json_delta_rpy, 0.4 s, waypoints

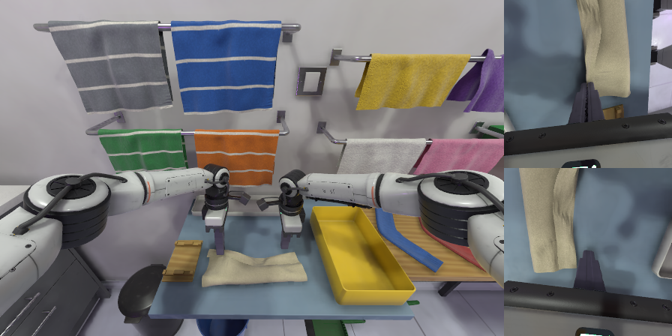R 566 -111 18, 0 0 -100, 100 0 0, 0. L 540 101 29, -21 0 -98, -98 1 21, 2. Base. Head 0 32. Camera 160 0 577, 85 0 -53, 0 -100 0

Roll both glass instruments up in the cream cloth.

{"right": {"position": {"x": 0.2, "y": -0.8, "z": 7.4}, "rotation": {"roll": 0.0, "pitch": 0.2, "yaw": 0.0}, "grip": 0.31}, "left": {"position": {"x": 6.8, "y": 0.0, "z": -2.8}, "rotation": {"roll": 0.0, "pitch": -0.4, "yaw": 0.0}, "grip": 0.17}, "base": {"forward": 0.4, "left": -0.1, "turn_left": 0.0}}
